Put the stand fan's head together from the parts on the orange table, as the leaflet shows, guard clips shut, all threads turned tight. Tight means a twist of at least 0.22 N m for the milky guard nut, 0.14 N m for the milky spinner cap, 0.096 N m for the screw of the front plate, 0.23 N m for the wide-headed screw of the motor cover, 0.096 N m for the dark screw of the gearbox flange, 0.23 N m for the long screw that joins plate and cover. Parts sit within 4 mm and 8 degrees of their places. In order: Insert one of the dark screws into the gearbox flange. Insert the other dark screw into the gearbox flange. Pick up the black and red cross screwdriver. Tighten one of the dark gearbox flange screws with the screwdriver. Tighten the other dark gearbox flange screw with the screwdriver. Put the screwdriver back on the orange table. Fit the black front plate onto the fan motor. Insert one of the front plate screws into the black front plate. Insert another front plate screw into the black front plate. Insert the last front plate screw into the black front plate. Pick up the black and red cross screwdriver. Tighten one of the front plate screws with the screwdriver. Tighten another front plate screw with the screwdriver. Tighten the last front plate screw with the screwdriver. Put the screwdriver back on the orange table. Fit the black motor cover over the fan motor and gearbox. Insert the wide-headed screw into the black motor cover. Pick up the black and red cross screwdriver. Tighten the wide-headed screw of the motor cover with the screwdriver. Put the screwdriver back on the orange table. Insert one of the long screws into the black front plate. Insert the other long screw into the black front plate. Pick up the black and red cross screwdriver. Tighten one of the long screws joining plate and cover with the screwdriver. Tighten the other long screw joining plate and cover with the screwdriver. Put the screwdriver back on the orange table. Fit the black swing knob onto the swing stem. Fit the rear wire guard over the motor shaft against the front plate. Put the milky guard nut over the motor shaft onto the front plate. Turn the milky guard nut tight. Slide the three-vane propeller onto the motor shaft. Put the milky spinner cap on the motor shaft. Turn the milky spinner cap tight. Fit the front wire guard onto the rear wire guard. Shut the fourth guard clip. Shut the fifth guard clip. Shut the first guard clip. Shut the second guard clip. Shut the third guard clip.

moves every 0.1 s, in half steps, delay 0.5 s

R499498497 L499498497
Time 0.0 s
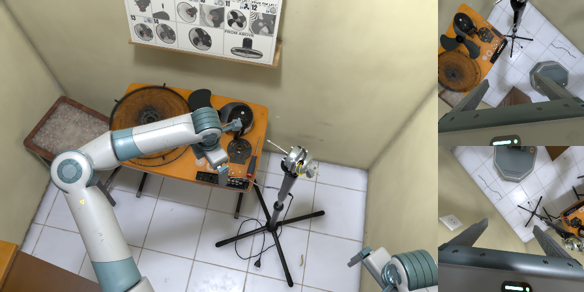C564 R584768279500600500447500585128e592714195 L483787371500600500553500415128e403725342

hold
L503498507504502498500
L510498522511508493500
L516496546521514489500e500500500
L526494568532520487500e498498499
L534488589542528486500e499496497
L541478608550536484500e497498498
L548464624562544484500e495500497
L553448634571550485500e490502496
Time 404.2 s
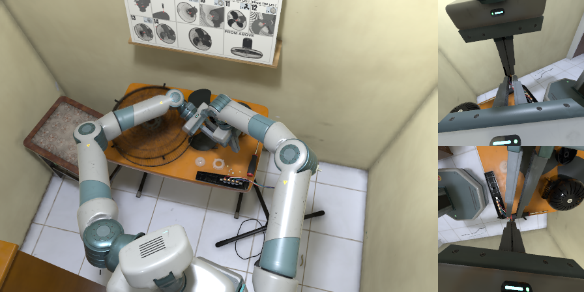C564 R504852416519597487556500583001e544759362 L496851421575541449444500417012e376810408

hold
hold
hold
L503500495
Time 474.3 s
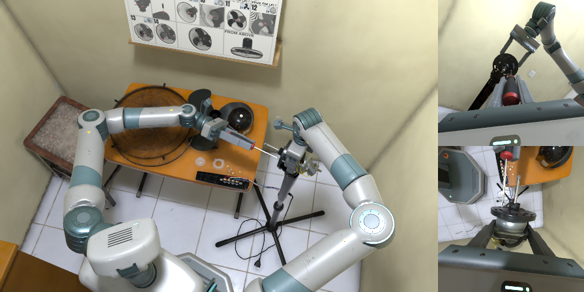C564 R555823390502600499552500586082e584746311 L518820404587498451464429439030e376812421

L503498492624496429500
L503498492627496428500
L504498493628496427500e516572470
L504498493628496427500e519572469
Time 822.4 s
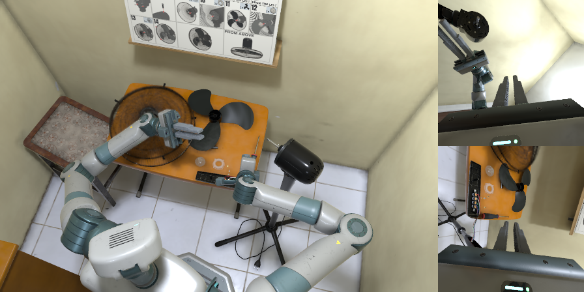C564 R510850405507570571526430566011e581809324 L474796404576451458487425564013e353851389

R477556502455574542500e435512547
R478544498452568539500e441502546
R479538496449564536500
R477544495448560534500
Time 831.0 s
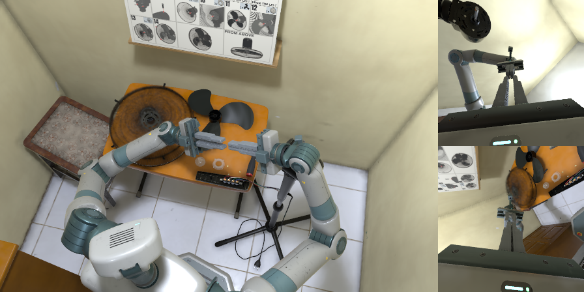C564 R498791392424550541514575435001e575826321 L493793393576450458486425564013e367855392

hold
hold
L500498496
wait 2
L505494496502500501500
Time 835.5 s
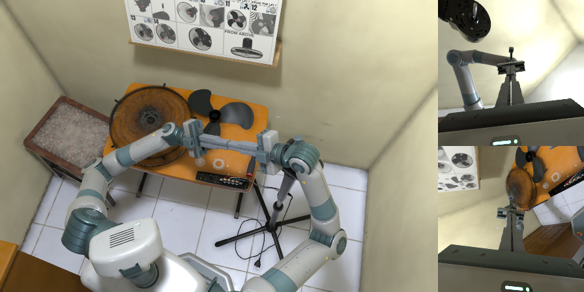C564 R498791391424550541514575435001e575826321 L497792391576450458487425565005e370855393

L501496498
hold
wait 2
L499498497
hold
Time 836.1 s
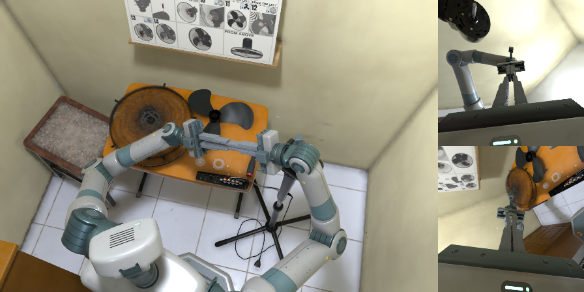C564 R498791392424550541514575435001e575826321 L497792391576450458486425564013e371855393

hold
L499498497500500500497
hold
L499498497500500500497
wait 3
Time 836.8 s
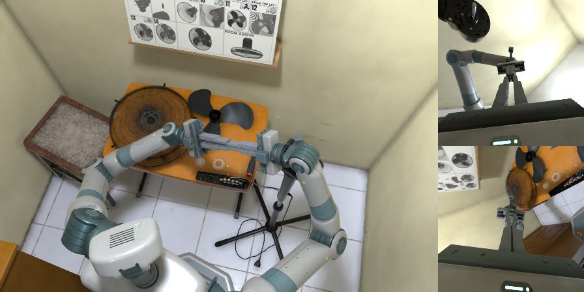C564 R498791392424550541514575435001e575826321 L497791391576450458486425564009e371855393

L499498497500500500497
hold
hold
R499498497500500500512 L499498497500500500506
hold
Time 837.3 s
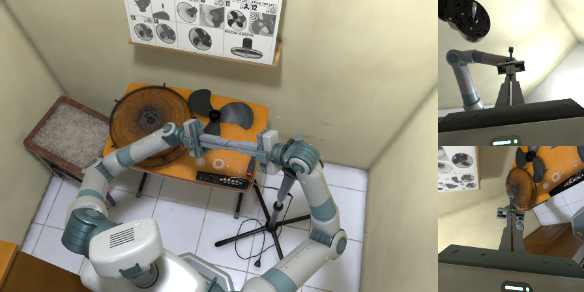C564 R498791392424550541514575435001e575826321 L497791391576450458486425565005e371855393

hold
hold
hold
hold
R519488488501500498500 L501524510484514514500
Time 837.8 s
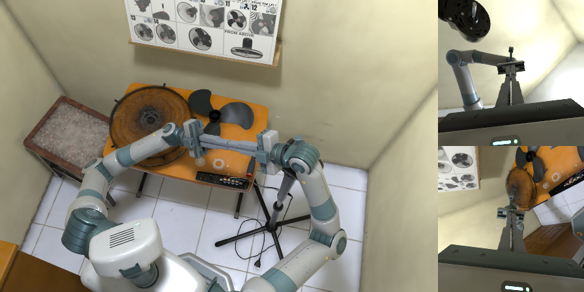C564 R498791391424550541514575435013e575826321 L497791391576450458486425565005e371855393

R537478483503502492512 L504550519468530529500
R550478489511504474500e528456496 L521574527446548549500e492448547
R550488503519504455517 L538584526431558565500e509432562
R545498519524504439500 L551590527422564576500e527422571
R538506526526504432512 L557590529418564583500e541420570
R535510531528504428500 L562590529414560588500e555420567
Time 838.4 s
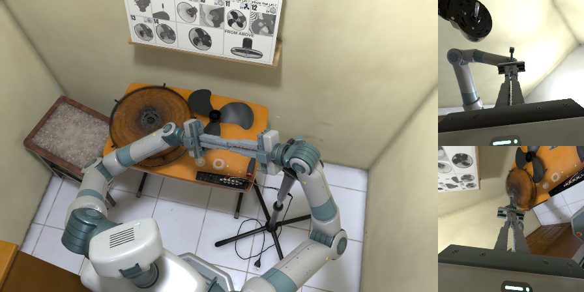C564 R500790391425551542515575436019e576825320 L497794393576452457495429570005e370853394

R533510530528502425513e515418517 L564586530412556591500e567422563
R536508529529498424500e519412512 L568582531413552594500e577422558
R537508528528494421514e527400498 L571576533414548597500
R541508525525490419500e522406499 L579568535414542600500
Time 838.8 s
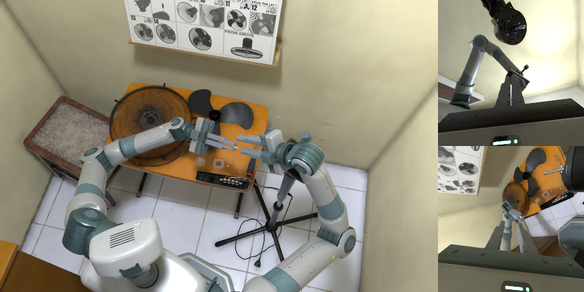C564 R508789392442564550535575443048e580814322 L504808397576461448541468585005e373843404

R543508522522486415516e516414501 L584558539415538602500
R548506518519478413500e517406492 L594548542415532605500
R551506513514472410519e514408490 L600538544418526605500
R558508505507462405500 L605526532428518597500
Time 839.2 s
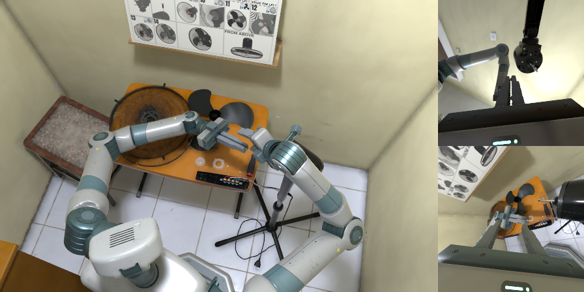C564 R513791398471574560564562454075e583800324 L515822402575473440566534567005e384831413

R561510496498454402513 L599516519439510582500
R571512485486446402500 L571508507460504557500
R575512474474440406500 L539504501
R579514460459436415500 L514500500492500514500
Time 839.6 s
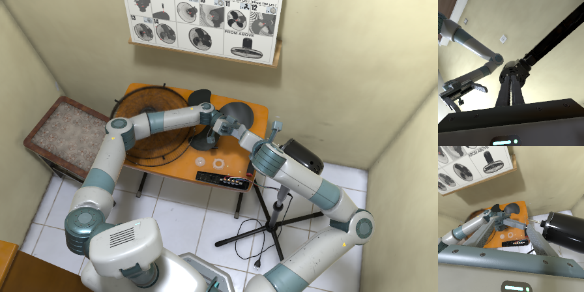C564 R520793401500574567590530468110e586785323 L529831409574486434540588526005e404819419

R582516448447434427503e529442443
R581518438437438442500e528430437
R579518429432442458500e522430438
R575518424428448472500e517432442
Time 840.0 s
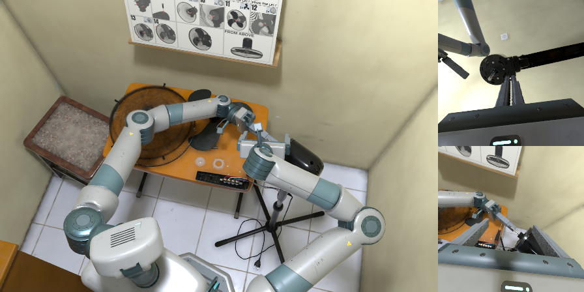C564 R533795399522572566596471499123e588775319 L542833411574496433505600499005e419811419

R572520427431456483500e511442453
R562536447444466488500
R551550468461478495500
R530546486479488496500
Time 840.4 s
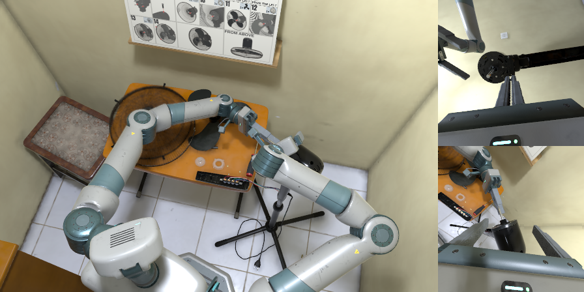C564 R544798391527582551578451538126e593764310 L543833411574497433503600499005e419810419

R516530493489494498500
hold
hold
hold
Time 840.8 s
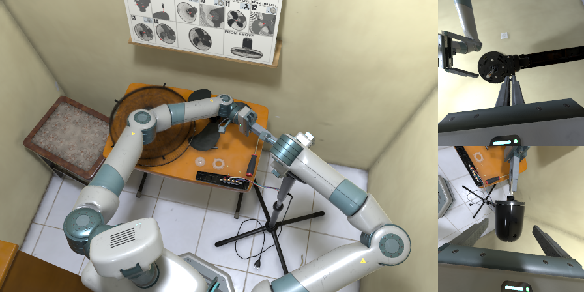C564 R555803382526593528564462567126e594758304 L543833411574497433503600499005e419810419

hold
hold
hold
hold
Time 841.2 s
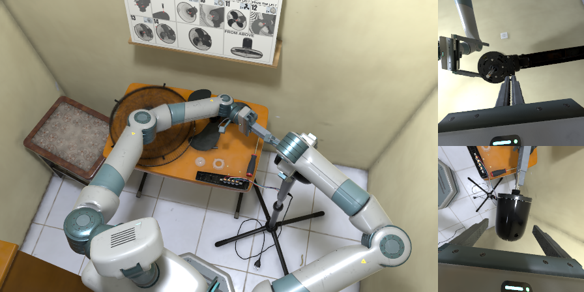C564 R557807382526594524562465571126e595760303 L543833411574497433503600499005e419810419

R496496500
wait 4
R506518506502500501500 L506498490499498497500
R510536514502498501500 L516498482
R517556518 L522498476
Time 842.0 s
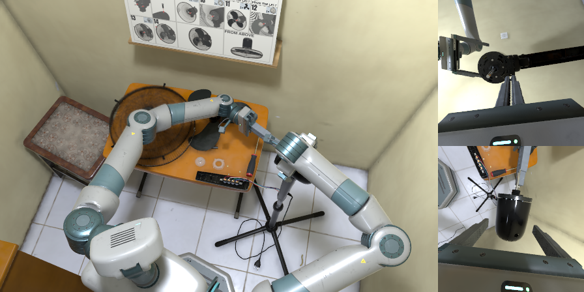C564 R557807382526594524562465571126e595760304 L543833411574497433503600499005e419810419

R517562518 L524498477
R517564518 L518498483500498500500
R514560516
R509544513
hold
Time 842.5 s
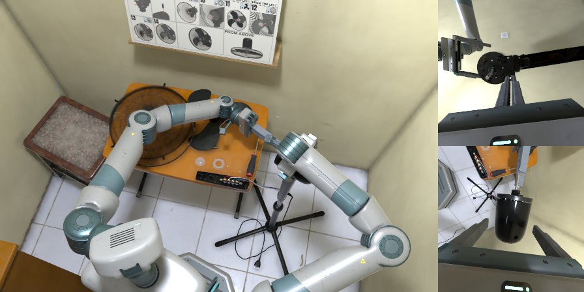C564 R558812384525594525561465571126e595763303 L545833409575496434505600498005e420811418

L497496498
R498500499502500501460
R498498499502500501460
R498498499500500500460
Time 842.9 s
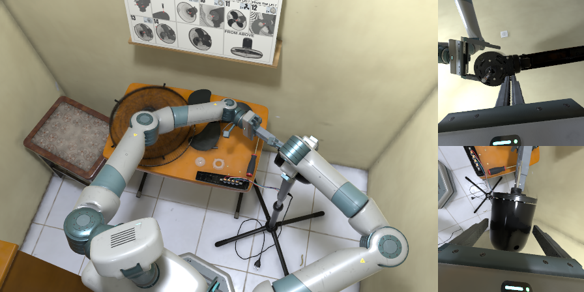C564 R561821386525594525561465571126e596769304 L547833407575496434504600498005e421812418

R500496500500500500490
R500496500501500498490
R498496499501500498490
hold
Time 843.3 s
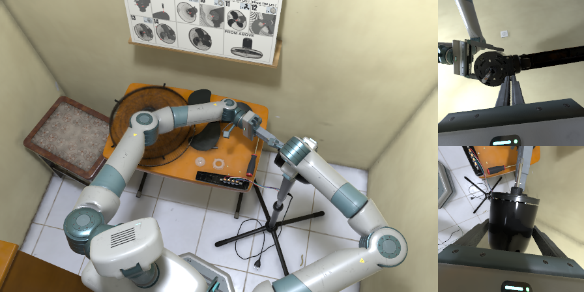C564 R561823387525594525561465571106e596770303 L547833407575496434504600498005e421812418

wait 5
R500496500
hold
R500494500
hold
hold
L500498496499502497500
L505498492499504497500
hold
L504496493498502499500
hold
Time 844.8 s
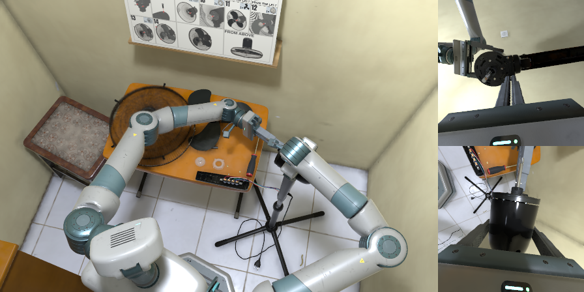C564 R561823387525594525561465571106e596770303 L547833407575496434504600498005e421812418

hold
hold
L499498497
L499500497
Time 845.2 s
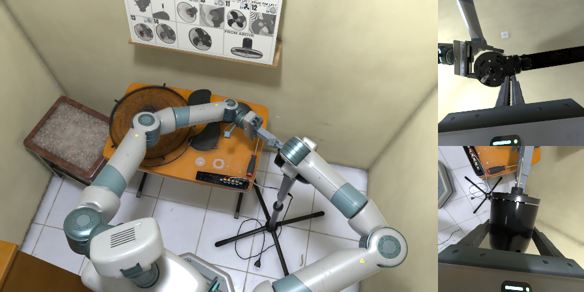C564 R561823387525594525561465571106e596770303 L548833407574495433505600498005e423812417

hold
L499498497
hold
hold
hold
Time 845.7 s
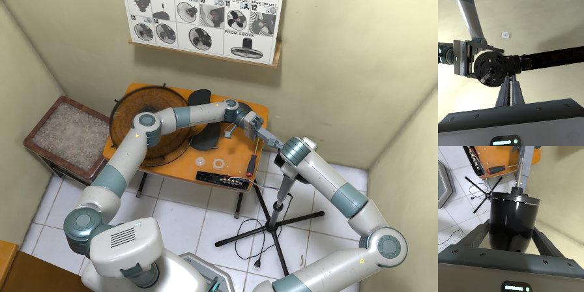C564 R561823387525594525561465571106e596770303 L548833406574494433506600497005e424812417

L500498496
L504498493
L506498490
L507498488
L508496486
L507496488
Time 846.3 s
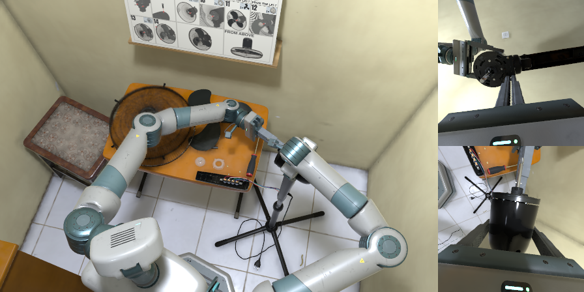C564 R561823387525594525561465571106e596770303 L549833406574494433505600497005e424812417

L505496492
hold
hold
hold
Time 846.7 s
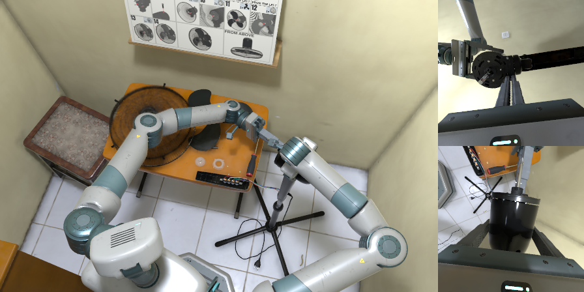C564 R561823387525594525561465571106e596770303 L550833405574494433506600497005e425813417

L500498496517500485500
L500498496536498468500
L500498496549496455500
L500498496553496453500e505516492
L500498496539496463500
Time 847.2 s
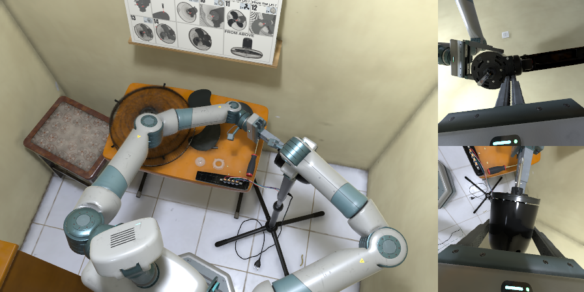C564 R561823387525594525561465571106e596770303 L551833404574494433506600497005e425813417

hold
hold
hold
L500498496503500499500
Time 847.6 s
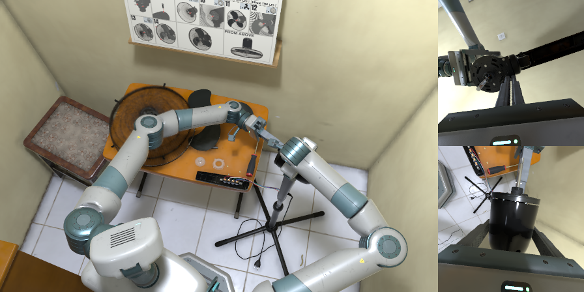C564 R561823387525594525561465571106e596770303 L551833404574494433524595518005e425815416

hold
hold
L498498496
L496498500
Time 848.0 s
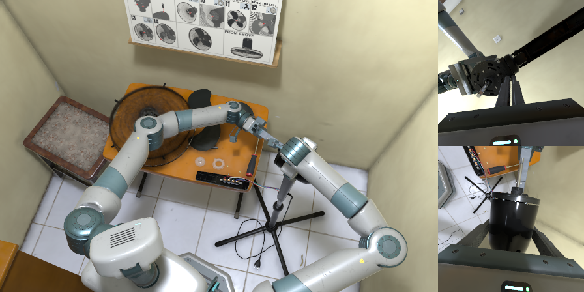C564 R561823387525594525561465571106e596770303 L551833404574494433532591527005e425816416

L494498501
hold
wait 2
R501494498502502501522 L496498500500500500510
L496498500500500500508
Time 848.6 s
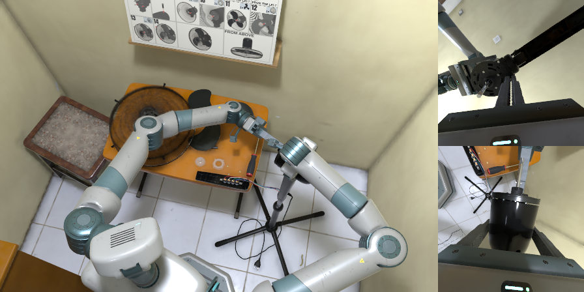C564 R561823387525594525561465571106e596770303 L551833404574494433532590528005e425815416

L497498498
hold
hold
hold
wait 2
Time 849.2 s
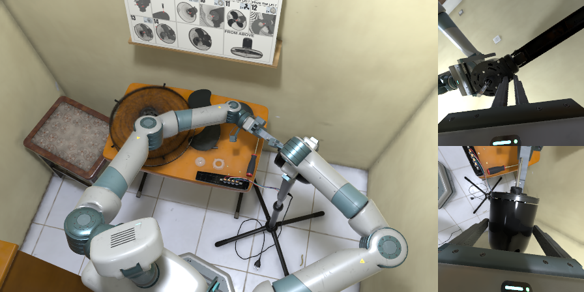C564 R561822387525594525561465571128e597770303 L550833404574494433532590528013e425815416

hold
R496500500
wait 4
R489460488 L472500522
R479424477e492454502 L444502548
R469390471 L420504568
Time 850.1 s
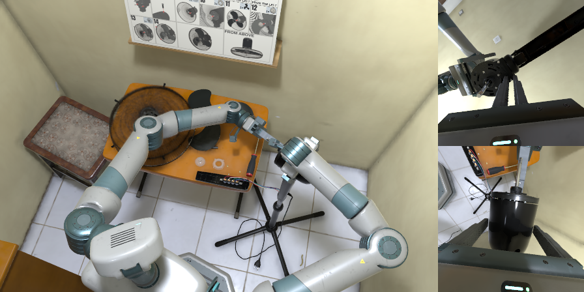C564 R561823387525594525562465570128e597770303 L550833404574494433532590528013e425816416

R462380467499498497496 L408502575
R454384469501490498500 L404502574496502502500
R447404476502480497486e487436499 L400500570490502508509e455488515
R431460497508454495500e494470499 L382488546470506526500
R416520518511428493484 L364472521448508545508
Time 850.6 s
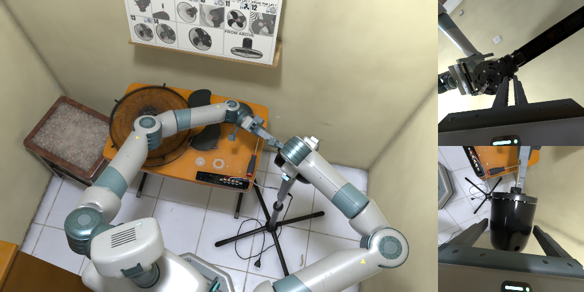C564 R560816385524594525562465570128e596764303 L546833408574494433532590528013e421815417

R403570534518410490500 L349462496429510564500
R394594545523404486482 L343456480422510576509
R391604550528406485500 L341456467419508584500
R390610556532412482480 L343454456418506590509e344406504
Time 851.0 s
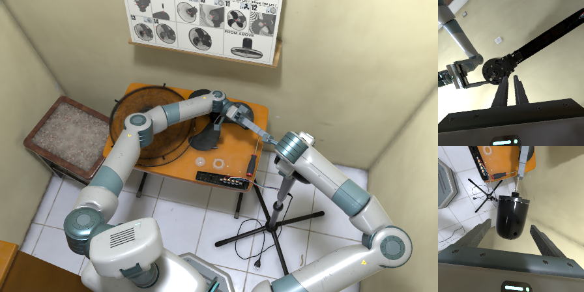C564 R553799381524593528556463574110e594755302 L532834420574494433530592525022e412814420

R394612561535424482500 L349456448419502596500e344388492
R401614568538438481480e488612538 L356456441421498599504e353380482
R413618575537460486500e473622551 L368460432425494602500e363380474
R422618583535482493483e460630560 L381464426429490602500e378380461
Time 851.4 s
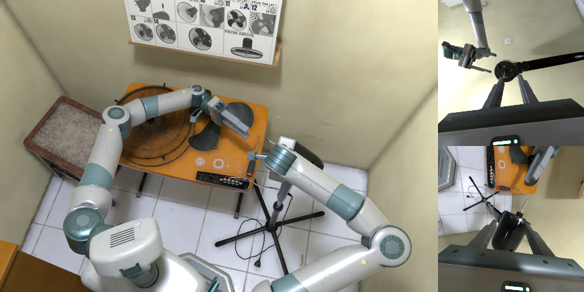C564 R538809387513588545516453587076e595765304 L509829421573494432497599489039e387804424

R438620588527512505500e443642573 L396470421434484602500e392382458
R453622594522540518493e422650579 L410474418436478602500e408382452
R471620595513568532500e404654582 L422478414440472599500
R483612588508582540500e396642576 L435482415446468594500
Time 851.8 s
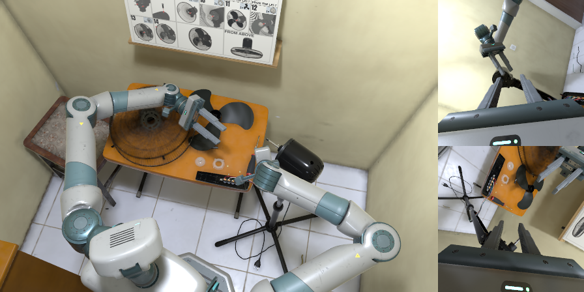C564 R522827397499578563476439576036e594781310 L485822413574503433452572450052e362786421

R492580561505568534500 L456488435462476568500
L475494461479486541500
hold
L500498493
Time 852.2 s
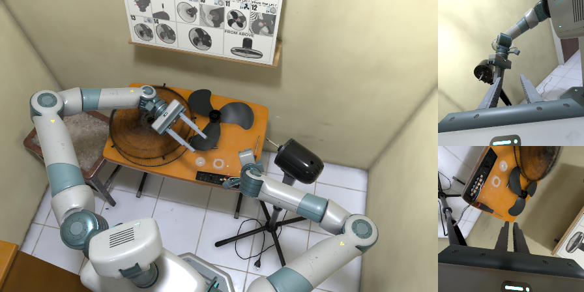C564 R513846411502568573482428568012e584803322 L469817402574520436433515427052e345768414

R502500501
hold
R500504500501506503500
R510536504498530515500
